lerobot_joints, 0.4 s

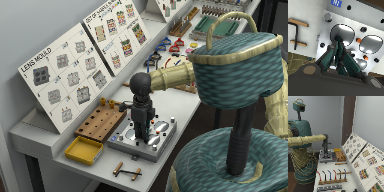R joints 96 39 82 117 -88 -84 41, 643 -61 75, -1 0 -100, 61 -79 -1, 4. Torso joints 589. Base. Camera -404 477 1115, 72 -37 -59, -47 -88 -1
{"j1.pos": 96.1, "j2.pos": 39.1, "j3.pos": 82.4, "j4.pos": 117.5, "j5.pos": -87.8, "j6.pos": -84.3, "j7.pos": 40.6, "grip.pos": 4, "t1.pos": 589.0, "forward.pos": 0.0, "left.pos": 0.0, "turn_left.pos": 0.0}

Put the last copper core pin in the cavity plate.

{"j1.pos": 96.2, "j2.pos": 39.0, "j3.pos": 82.3, "j4.pos": 117.5, "j5.pos": -88.0, "j6.pos": -84.3, "j7.pos": 40.7, "grip.pos": 17, "t1.pos": 588.8, "forward.pos": 0.0, "left.pos": 0.0, "turn_left.pos": 0.0}
